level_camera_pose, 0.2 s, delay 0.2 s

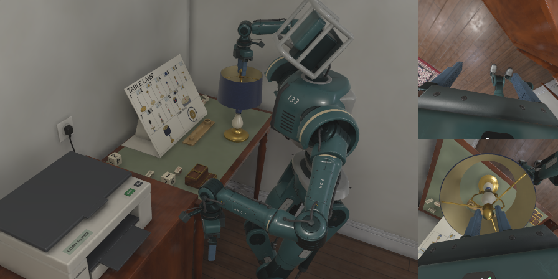R 184 807 1881, 1 100 0, 37 0 -93, 31. L 37 1005 974, 0 100 -1, -13 1 99, 110. Base. Camera 1885, 2 54 84, 100 -4 0
R546702720501600500537500407031 L509751493500600499487501599110 B500500500

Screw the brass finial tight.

R546702720500600501595500469031 L509751494
